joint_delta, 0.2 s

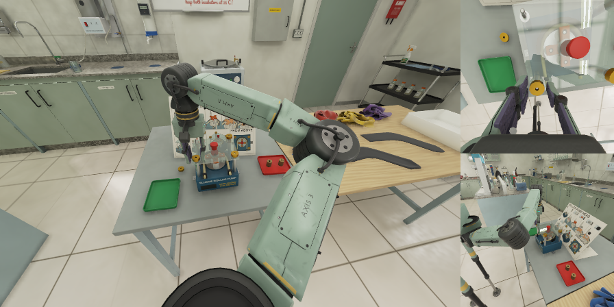R joints 53 107 -69 108 -67 103 -111, 657 33 960, 0 0 -100, -16 -99 0, 34. Torso joints 573. Base. Camera 240 -15 1311, 75 -13 -65, -18 -98 0

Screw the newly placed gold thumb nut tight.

R499496503500497504202500 B500500500
